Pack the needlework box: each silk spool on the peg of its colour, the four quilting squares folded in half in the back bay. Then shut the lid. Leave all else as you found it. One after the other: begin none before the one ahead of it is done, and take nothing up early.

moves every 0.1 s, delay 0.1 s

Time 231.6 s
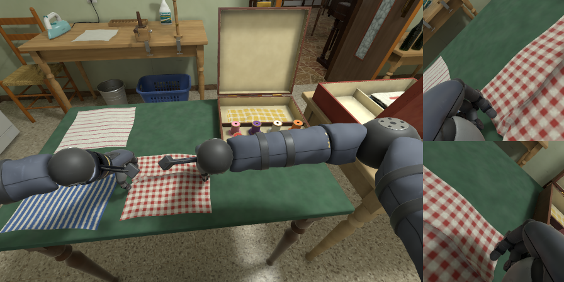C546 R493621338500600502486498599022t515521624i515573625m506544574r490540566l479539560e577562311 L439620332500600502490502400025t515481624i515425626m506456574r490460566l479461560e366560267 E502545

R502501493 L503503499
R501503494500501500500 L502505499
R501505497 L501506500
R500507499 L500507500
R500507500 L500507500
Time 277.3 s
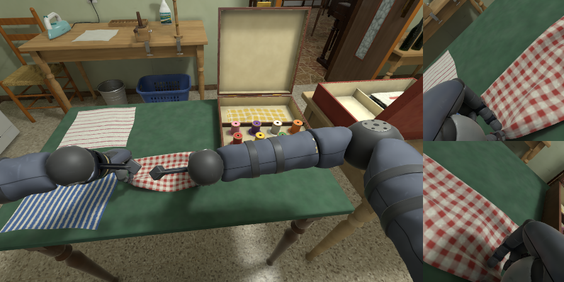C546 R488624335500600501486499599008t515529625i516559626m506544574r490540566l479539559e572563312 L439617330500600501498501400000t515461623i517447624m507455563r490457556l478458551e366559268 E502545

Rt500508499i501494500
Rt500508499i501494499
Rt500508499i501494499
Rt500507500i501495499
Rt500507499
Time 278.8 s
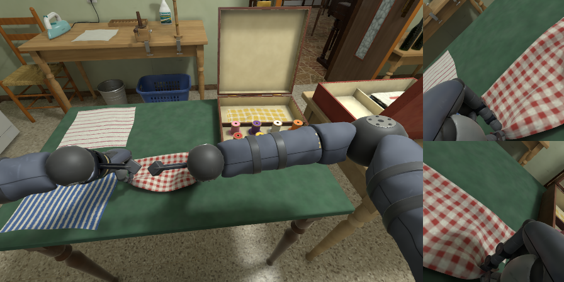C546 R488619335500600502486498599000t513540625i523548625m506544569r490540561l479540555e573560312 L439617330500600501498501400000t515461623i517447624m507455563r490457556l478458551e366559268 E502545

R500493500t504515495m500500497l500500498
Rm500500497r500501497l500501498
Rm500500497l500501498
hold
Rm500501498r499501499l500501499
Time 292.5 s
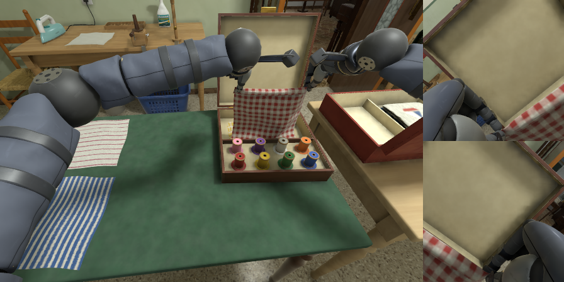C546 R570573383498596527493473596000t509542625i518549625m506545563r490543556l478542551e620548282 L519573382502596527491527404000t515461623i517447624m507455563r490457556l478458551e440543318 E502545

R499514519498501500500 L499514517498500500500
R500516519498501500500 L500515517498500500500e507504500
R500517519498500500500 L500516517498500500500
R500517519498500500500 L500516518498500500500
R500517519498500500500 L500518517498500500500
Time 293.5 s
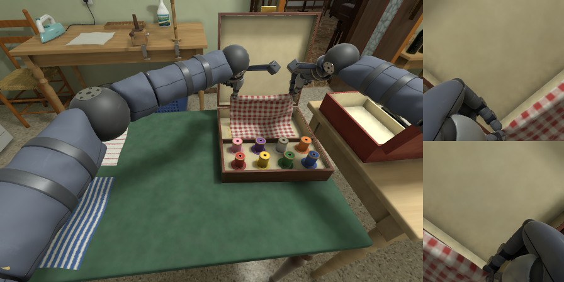C546 R570591402499598518493482598000t509542624i518549625m506545563r490543556l478542551e606554297 L519591400502598518491518402000t515461623i517447624m507455563r490457556l478458551e451552318 E502545

R500511509499500500500 L500511510
R500506505 L500506506
R500503502 L499503502500500500500
hold
hold
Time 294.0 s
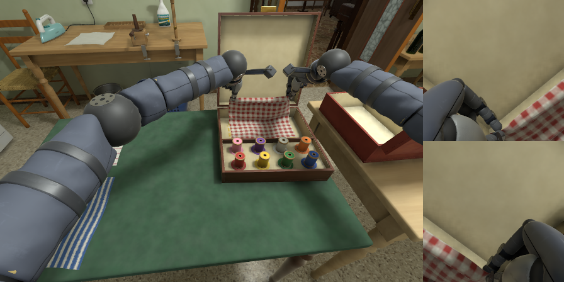C546 R570595405499598517493483598000t509542624i518549625m506545563r490543556l478542551e603555299 L519595403502598517491517402000t515461623i517447624m507455563r490457556l478458551e454553318 E502545

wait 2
R500502499499500500500 L500502499
R500505498 L500505498499500500500
R500509497498500500500 L501510495498500500500
R501513496497500500500 L501513493497500500500
R501515493497500500500 L501515491497500501500
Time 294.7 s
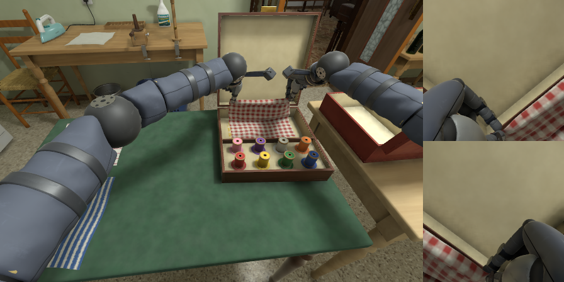C546 R570598404499599515493485599000t509542624i518549625m506545563r490543556l478542551e603556298 L519598402502599515491515402000t515461623i517447624m507455563r490457556l478458551e454555318 E502545

R501516491497500500500 L501516489497500501500
R501516489497500500500 L501516486497500500500e494504501
R501516488497500500500 L501515485496500500500
R502514487497501499500 L502514485496500500500
R501514486496500499500 L502514485497500500500
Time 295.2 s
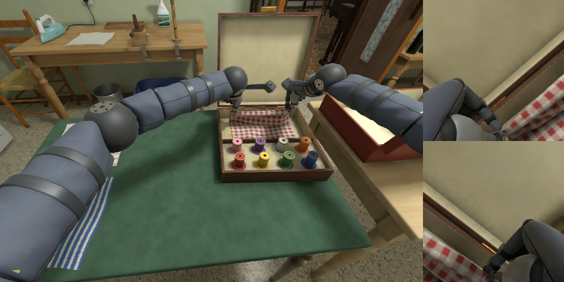C546 R571607398499600510493490599000t509542624i518549625m506545563r490543556l478542551e606559296 L520607395501600509491509401000t515461623i517447624m507455563r490457556l478458551e451559318 E502545

R501513486496500500500 L500513485497500501500
R501512487497500500500 L500512485496500501500
R501510487497500500500 L501510486496500500500
R501509487497500500500 L501509487497500500500
R500507488497500500500 L500508489497500500500
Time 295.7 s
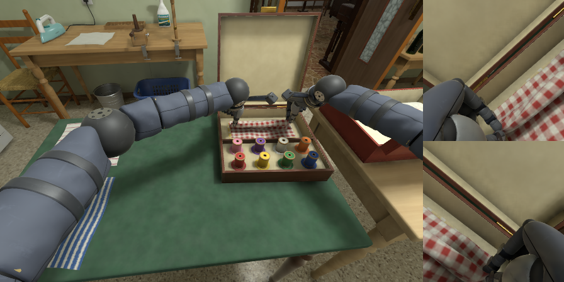C546 R571613391500600503493497600000t509542624i518549625m506545563r490543556l478542551e610561293 L520613387500600503491503400000t515461623i517447624m507455563r490457556l478458551e448562318 E502545

R500505490497500500500 L500506490
R500504493 L500503493498500500500
R500503496499500500500 L501502495
R500501498
hold
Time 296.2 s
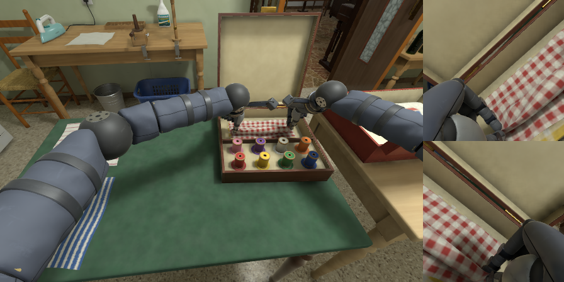C546 R572616387500600500493500600000t509542624i518549625m506545563r490543556l478542551e611561291 L520616383500600500491500400000t515461623i517447624m507455563r490457556l478458551e447563318 E502545

L499500500
hold
hold
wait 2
R500497502501500500500 L500497502501500500500
R499494504502500500500 L500494504503500500500
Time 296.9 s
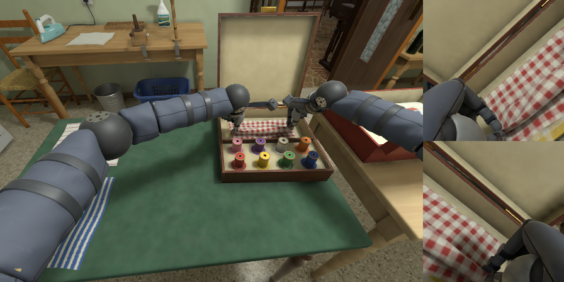C546 R572616387500600500493500600000t509542624i518549625m506545563r490543556l478542551e611561291 L520616383500600500491500400000t515461623i517447624m507455563r490457556l478458551e447563318 E502545

R499489506504500500500 L500489507505500500500
R500485509507500500500 L499485510506500499500
R500482511508500500500 L499482512507500499500e498491501
R499481513508500501500 L500481514508500499500e499488501
R499481515509500501500 L499482516509500499500e499490501
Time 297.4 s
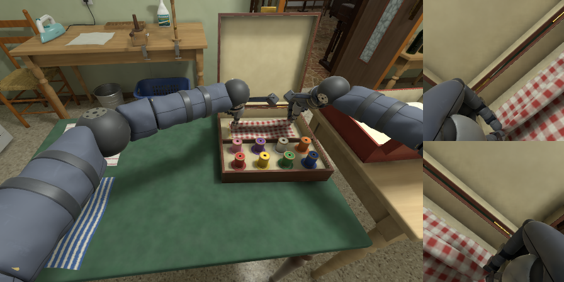C546 R571609392499599511493489599000t509542624i518549625m506545563r490543556l478542551e611559292 L520609388501599510491510401000t515461623i517447624m507455563r490457556l478458551e447559318 E502545

R500483516509500501500e498495502 L499482517509500499500e500494501
R500484517509500500500 L499484517509500500500
R499485516509500500500 L500485517509500499500
R499488516508500501500 L499488517508500499500
R499490516508500501500 L499490518508500499500
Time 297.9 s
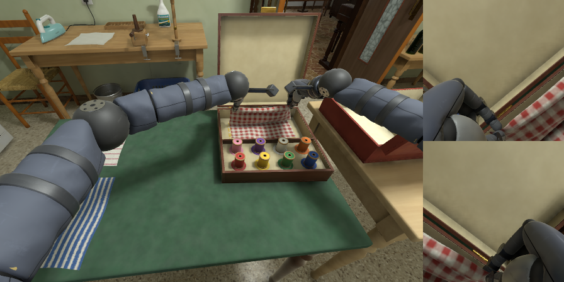C546 R571599401498596527493473596000t509541625i518549625m506545563r490543556l478542551e609558293 L520600398503596527491527404000t515461623i517447624m507455563r490457556l478458551e448557318 E502545

R499495515507500500500 L499494517507500500500
R500498514505500500500 L499498515506500500500
R500502511504500500500 L500502511504500499500
R499504508503500500500 L500505508503500499500
R500507504 L499507505
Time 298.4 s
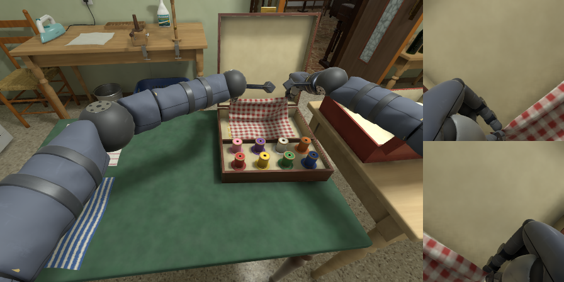C546 R571598409498593536493464593000t509541625i518549625m506545563r490543556l478542551e606560296 L520598406503593536492536407000t515461623i517447624m507455563r490457556l478458551e450558318 E502545

R500507502 L500507502
R500506501 L500506501
R500503500 L500504500
R500502500
hold
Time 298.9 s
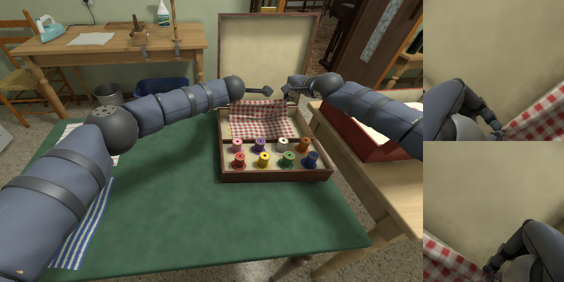C546 R571601410498593537493463593000t509541625i518549625m506545563r490543556l478542551e606561296 L520601407504593537492537408000t515461623i517447624m507455563r490457556l478458551e451560318 E502545

hold
hold
R500498497499500500500 L500498497498500500500
R500497494497500500500 L500497494496500501500
R500497489494500500500 L500497488494500501500
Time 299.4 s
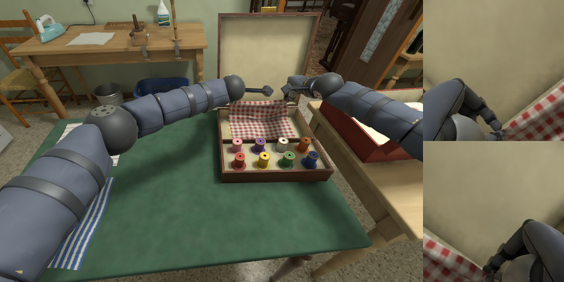C546 R571601409498594535493465593000t509541625i518549625m506545563r490543556l478542551e606560296 L520601406503594535491535407000t515461623i517447624m507455563r490457556l478458551e451559318 E502545

R500498485491500500500 L501498483491500501500
R501500482490500499500 L500501481490500501500e496493501
R501504481489500499500 L501504479490500501500
R501508481490500499500 L501508479490500501500
R500511481491500499500 L501511481491500501500
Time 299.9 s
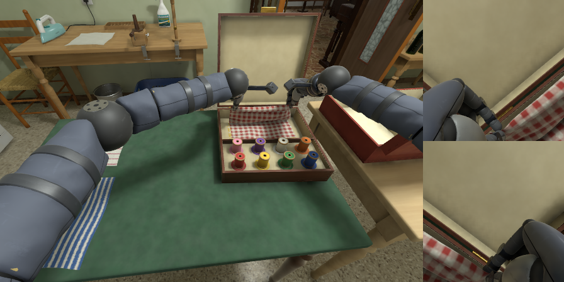C546 R571602399499598518493482598000t509541625i518549625m506545563r490543556l478542551e609557294 L520602395501598518491518402000t515461623i517447624m507455563r490457556l478458551e449557318 E502545

R501514482492500500500 L500514483492500501500
R501515484493500500500 L500516484493500500500
R500516486494500499500 L501517486494500500500
R500517488494500499500t507515496 L501517488494500501500
R501516491495500500500 L501516490495500501500
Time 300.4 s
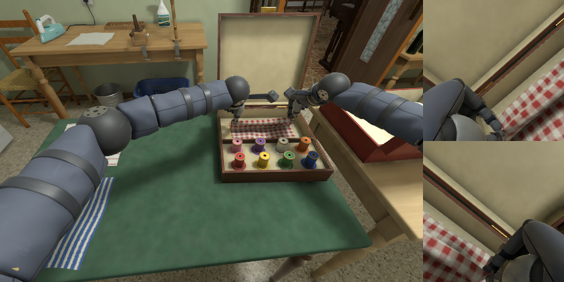C546 R572611390500600505493495600000t509542625i518549625m506545563r490543556l478542551e611559292 L520611387500600505491505401000t515461623i517447624m507455563r490457556l478458551e448561318 E502545

R501515492496500500500 L501515492496500500500
R501513494497500500500 L501512494497500500500
R500510495498500500500 L500510495498500500500e500501500
R500507497 L500508497
R500505498499500500500 L500505498499500500500
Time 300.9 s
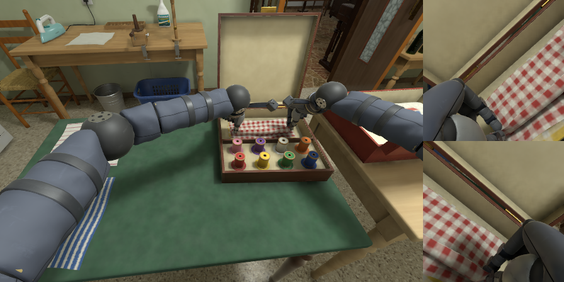C546 R572617387500600500493500600000t508542625i518549625m506545563r490543556l478542551e611561291 L521617383500600500491500400000t515461623i517447624m507455563r490457556l478458551e448563318 E502545

hold
hold
hold
R499498499 L499498499
R499496498 L500495498
R500494496 L500493496
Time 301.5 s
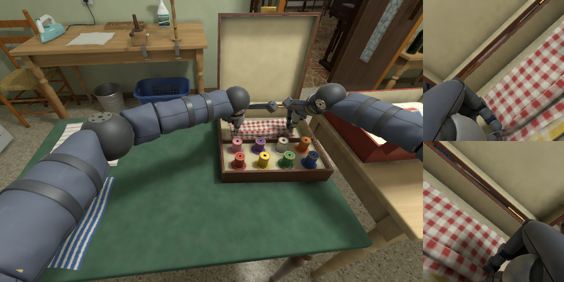C546 R572617386500600500493500600000t508542625i518549625m506545563r490543556l478542551e611561291 L521617383500600500491500400000t515461623i517447624m507455563r490457556l478458551e448563317 E502545

R501493493 L500493494
R501495490 L500496493
R500498489 L500498492
R500500491 L500500493
R500500494 L500501495
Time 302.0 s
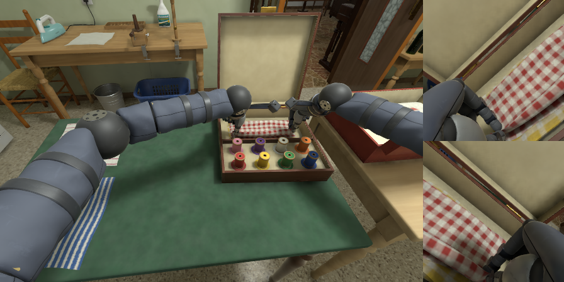C546 R572615382500600500493500600000t508542625i518549625m506545563r490543556l478542551e615560288 L521615379500600500491500400000t515461623i517447624m507455563r490457556l478458551e446562318 E502545

R500500497 L500501497
hold
hold
R500502501 L500501500
R500503501 L500503501
R500505502 L500505502
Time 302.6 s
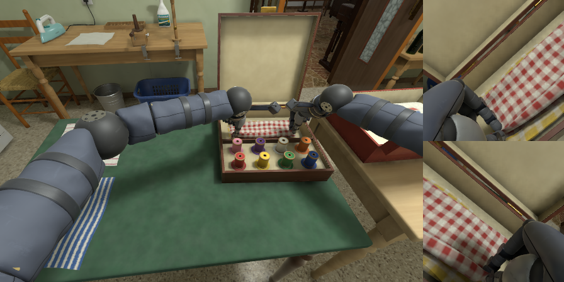C546 R572616381500600500493500600000t508542625i518549625m506545563r490543556l478542551e615560288 L521616378500600500491500400000t515461623i517447624m507455563r490457556l478458551e446563318 E502545

R500506504 L499506502
R500506506 L500506504
R499505507 L500505506
R499504508 L500503507
R499503508 L499503506
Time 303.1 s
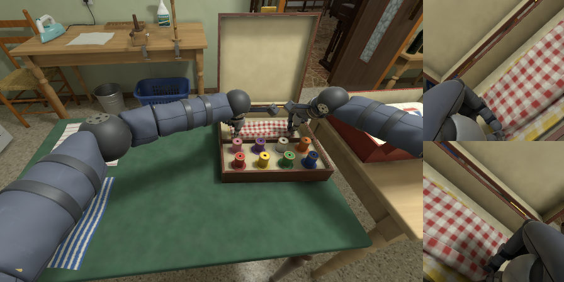C546 R572619384500600500493500600000t508542625i518549625m506545563r490543556l478542551e612561290 L521619381500600499491499400000t515461623i517447624m507455563r490457556l478458551e447564317 E502545

R500501506 L499502505
R500501504 L500501504
R500500502
hold
hold
